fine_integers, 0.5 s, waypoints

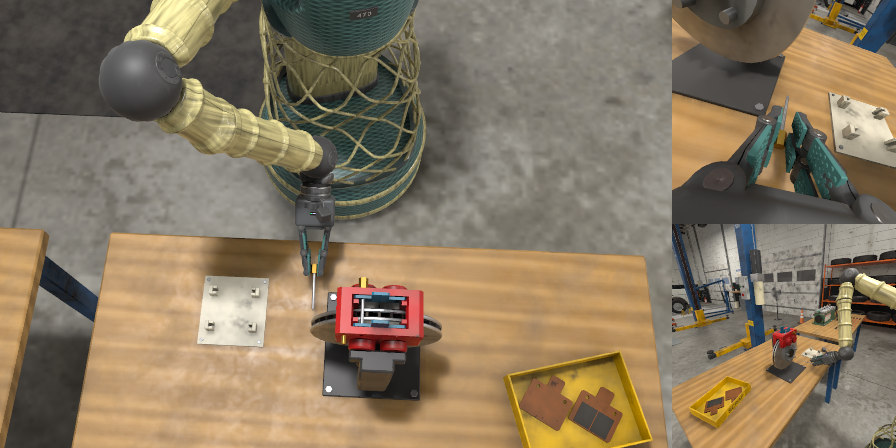R 655 -215 55, 79 -22 -57, -26 -96 0, 16. Base. Camera 1100 -262 1435, -35 8 -93, 23 97 -1
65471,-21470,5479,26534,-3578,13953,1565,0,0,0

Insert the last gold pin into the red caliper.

65526,-14881,23495,26308,-3606,14156,0,-2,1,-1
